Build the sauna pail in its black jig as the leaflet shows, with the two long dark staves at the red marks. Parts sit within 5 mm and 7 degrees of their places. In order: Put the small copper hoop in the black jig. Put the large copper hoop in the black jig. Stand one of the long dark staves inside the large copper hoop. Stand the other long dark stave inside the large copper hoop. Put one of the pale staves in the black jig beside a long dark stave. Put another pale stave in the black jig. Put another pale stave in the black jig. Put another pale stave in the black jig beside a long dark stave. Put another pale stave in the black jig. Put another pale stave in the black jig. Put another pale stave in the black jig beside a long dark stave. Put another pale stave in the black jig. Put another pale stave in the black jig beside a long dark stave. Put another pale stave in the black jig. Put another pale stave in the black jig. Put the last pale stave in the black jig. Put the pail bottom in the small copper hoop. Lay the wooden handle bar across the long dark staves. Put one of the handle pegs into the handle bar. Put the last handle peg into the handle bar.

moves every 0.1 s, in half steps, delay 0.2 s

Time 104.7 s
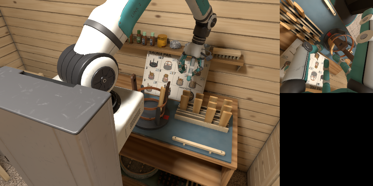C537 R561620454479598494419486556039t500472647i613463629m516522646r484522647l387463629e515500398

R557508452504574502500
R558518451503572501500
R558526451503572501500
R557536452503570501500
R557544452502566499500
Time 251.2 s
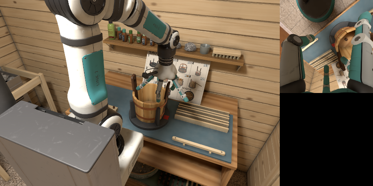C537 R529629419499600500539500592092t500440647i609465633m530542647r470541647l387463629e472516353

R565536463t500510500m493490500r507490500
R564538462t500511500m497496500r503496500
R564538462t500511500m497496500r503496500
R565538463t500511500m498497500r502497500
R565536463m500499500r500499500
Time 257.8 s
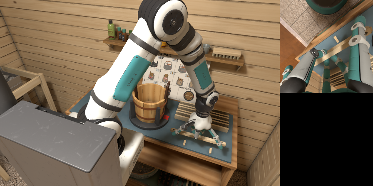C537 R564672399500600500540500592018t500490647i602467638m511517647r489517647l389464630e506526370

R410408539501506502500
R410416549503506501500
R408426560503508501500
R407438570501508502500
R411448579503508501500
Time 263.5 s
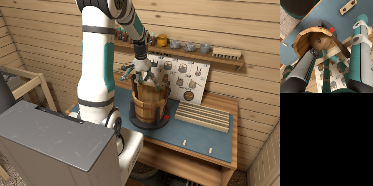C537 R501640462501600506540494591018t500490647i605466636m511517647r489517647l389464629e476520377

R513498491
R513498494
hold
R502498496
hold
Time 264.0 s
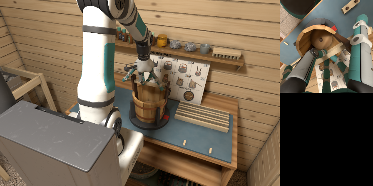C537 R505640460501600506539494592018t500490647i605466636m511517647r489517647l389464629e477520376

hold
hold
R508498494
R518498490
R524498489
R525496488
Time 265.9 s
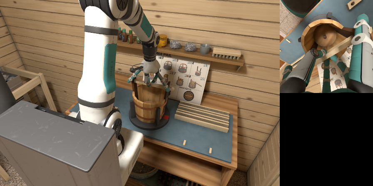C537 R512640457501600506539494592020t500488648i606466635m511518648r489518648l389464629e479520375

R501492497
R502480499t500495499m504504499r497503499
R502462499t500487499i504499496m505506499r495505499l499500500
R496444501500502500500t500485499i505498496m507507499r493508499
R482436502500504500500t500488500i507498494m505506500
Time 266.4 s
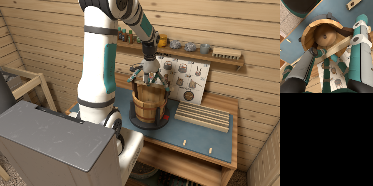C537 R512637457501600506539494592025t500485647i605466637m513520647r487520647l389464629e478519373

R444448507498510501500i507498494m503503500r497503500
R405468509496516501500i504499497m501500500
R379484514496520501500i503499497m499498500r501498500
R371494517497520502500
R371506520497520502500m499498500r502497500
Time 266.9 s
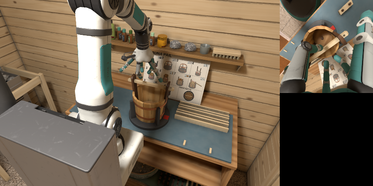C537 R497625460502600504548495588046t500471646i611464631m519526647r481526646l388464629e472517368

R376520524495518503500m499499500
R389542522498516504500r501499500
R409564518498514504500
R440584512499510503500
R468594507
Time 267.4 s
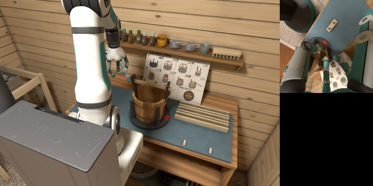C537 R464631466502600501562498578042t500471646i613463629m517524647r483523646l388464629e466520378

R490596500501502502500
R502594496
R507592496501500502500
R508590494
R508588494
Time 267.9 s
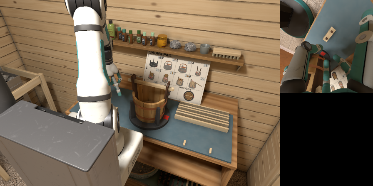C537 R458656467501600500565500576042t500471646i613463629m517524647r483524646l388464629e464527393

R508584494
R506566494
R504544495
R502522496
hold
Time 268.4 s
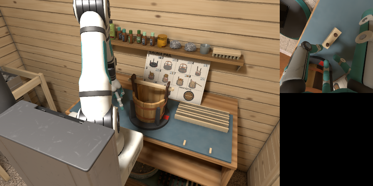C537 R459677467501600500565500576042t500471646i613463629m517524647r483524646l388464629e464534404

hold
hold
hold
R500508500t500503500m498497500r502497500
R500520500t500506500m496494500r504495500
R500530500t500509500m494492500r506492500
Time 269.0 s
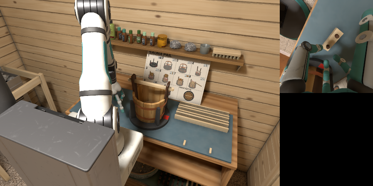C537 R459680467500600500565500576042t500471646i613463629m517524647r483524646l388464629e464536406

R500534500t500511500m494491500r507491500
R499532498t500511500m494491500r507491500
R499524498501500502500t500503498i499500501m498497498r502497498
Rt500501500i500500499m499499500r501499500
Rt500502500i500500499m498498500r501498500
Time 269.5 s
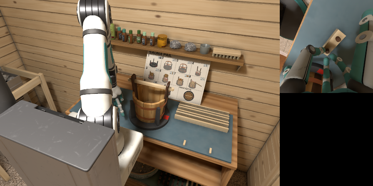C537 R459689467500600500565500576015t500485647i613463629m510513647r491513647l388464629e463541412

R501498497t500502499i499500500m498498499r501498499
R501500497t500506497i498501502m496494497r504494497l504501503
Rt500499500i501500500m500499500r500499500l499500500
Rt500503499i501500500m499497499r501498499l500500501
Rt500507497i497501503m496494497r503496498l503501503
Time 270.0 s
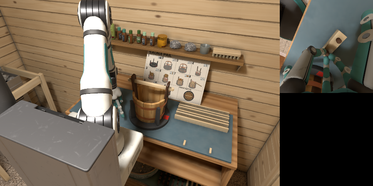C537 R459690467500600500565500576010t500487645i611464630m508511646r493510645l389464631e463541412

Rt500510495i494502505m494492495r505494496l506502505
Ri494502505l508503507
Rt500505497i494502505m496494496r502497498l506502504
R502496499t500504498i494502505r502498498l503501502
R502490499i494502505l502500501
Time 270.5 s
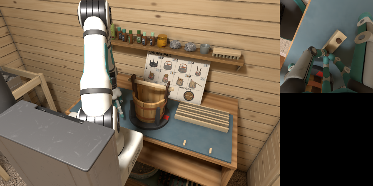C537 R459690467500600500565500576008t500488645i607465634m507511646r494508645l397467638e463541412

R501478497i494502504m497494497
R501466497i494502504l498499499
R501452497
R504438495i495502503
R509418489
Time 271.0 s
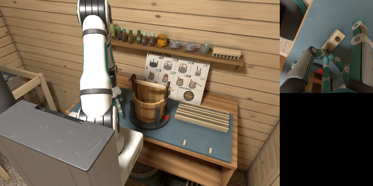C537 R459686467500600500565500576008t500487645i599468640m507511646r493508644l403468642e464539409

R515400483
R520384479t500506497i497501501m497493496r503498498
R522376475t500507496m496492495r504497498
R524374474t500508495i497501501r504496497
R533380473498500501500i497501501
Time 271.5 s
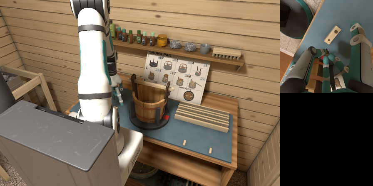C537 R462662464500600501565500576008t500488645i594470643m507511646r493508644l400468640e466526393

R552390470499500503500t500508496m495492495
R574404467501500504500i498500501
R597428461503500508500
R611452461502500511500
R620472460502500511500
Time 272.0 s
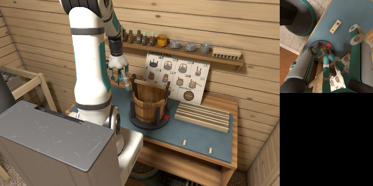C537 R476630456497600502565501576007t500488645i589471645m507511646r494508644l400467640e470517364

R623484460502500511500
R624488462504500509500
R624490462504500509500
R624490462504500509500
R621490469504500509500
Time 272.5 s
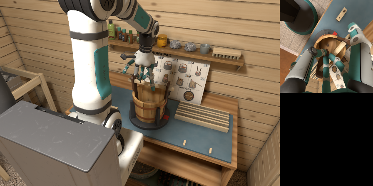C537 R504623446487599506564504576007t500488645i589471645m507511646r494508644l400467640e473516360

R614494483503500508500m496491495
R602498504502500506500
R581500523
R555506528500502500500t500506496m496492495r503498498
R528516520t500505497m497493496r503499499l501500500
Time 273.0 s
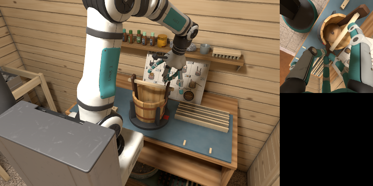C537 R537621441477597509564508577007t500488645i589471645m508511646r494508644l400467640e488520370

R509522506
R500520500r502499499l501501501
R499516498t500505498l504502502
R499508498
Rl501500501
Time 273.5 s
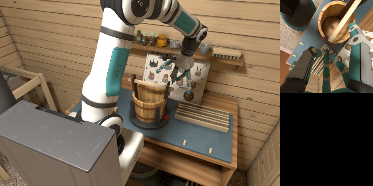C537 R543626445477597509564508576008t500488645i589471645m508511646r494508645l401468640e492522374

Rt500505497l503501501
hold
Rl498499498
hold
hold
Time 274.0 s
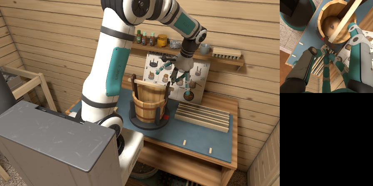C537 R543627445478597509564508576008t500488646i589471645m508511646r494508645l407470645e492522374

R497508499
R494516499500498500500
R494518499
R499516498
R499514498
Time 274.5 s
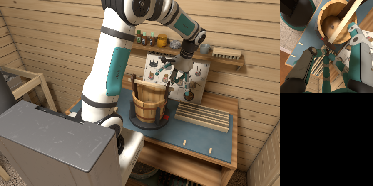C537 R542629445478597509564508576008t500488646i589471645m508511646r494508645l406469644e492523375

R499512498
R499508498
R499502498
hold
hold
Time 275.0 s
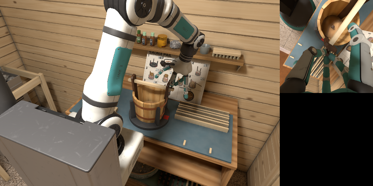C537 R542633446478597509564508577008t500488646i589471645m508511646r494508645l406469644e494523376

hold
R499504498
R497512499
R497516502
R497514502
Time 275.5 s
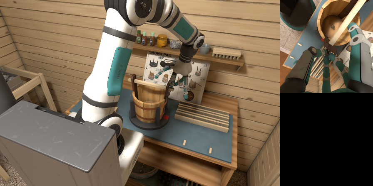C537 R542634446478597509564508577008t500488646i589471645m508511646r494508645l406469644e494523376

R497508499
hold
hold
hold
R499496498t500502499m498497498r501500500l497499498
Rt500499500m500500501r500500501l499500500
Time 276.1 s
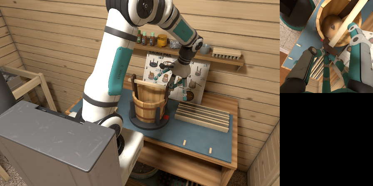C537 R541636446478597509564508577007t500488645i589471645m508510646r494508644l406469644e494524377

Rm500501500r500501500
R501500497m500501500r499501500
Rt500499500m501501499
R501498497i502500499r499502500
Rt500494500i507498497m503504499r496505500l495498497
